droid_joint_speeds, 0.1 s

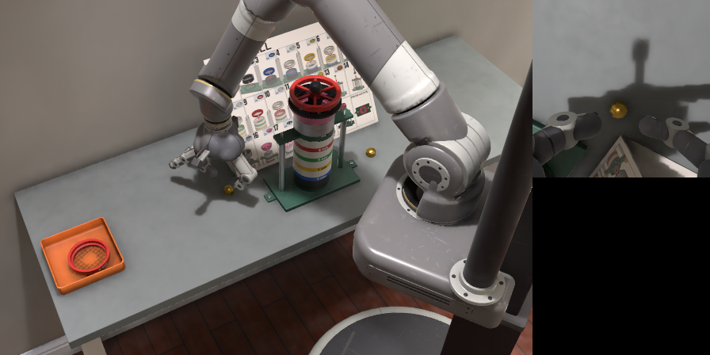R joints 8 41 4 112 -14 32 -3, 555 -38 54, 0 0 -100, 100 -8 0, 38, tips 0 -33 158, 30 125 157, 0 29 160, -30 121 160. Torso joints 771. Base. Camera -72 879 1235, 33 -60 -73, -88 -47 -2

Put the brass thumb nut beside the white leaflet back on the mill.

[0.00, 0.01, 0.00, -0.01, 0.00, 0.00, -0.01, 0.72, 0.000, -0.009, -0.025, 0.000, 0.016, -0.017, 0.000, 0.041, 0.021, 0.000, 0.000, 0.000, 0.000, 0.000, 0.000, 0.00]
